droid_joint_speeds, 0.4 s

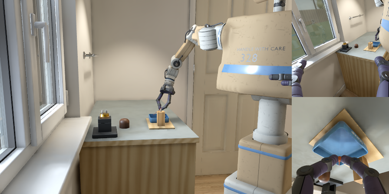R joints 74 137 -137 83 -13 39 -46, -63 -647 84, 45 4 -89, -9 100 0, 2, tips 0 -11 145, 0 8 146. L joints 3 37 8 136 -66 22 137, 269 106 322, 11 -99 -7, -98 -10 -18, 126, tips 0 75 146, 0 -74 147. Torso joints 536. Base. Camera 1037 348 389, -69 -71 -16, -72 70 0

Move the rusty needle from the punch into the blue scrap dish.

[0.28, -0.08, -0.25, -0.18, 0.02, -0.04, -0.07, 1.00, 0.000, 0.000, 0.000, 0.000, 0.000, 0.000, 0.00, 0.00, 0.00, 0.00, 0.00, 0.00, 0.00, 0.00, 0.000, 0.000, 0.000, 0.000, 0.000, 0.000, 0.000, 0.000, 0.000, 0.000]
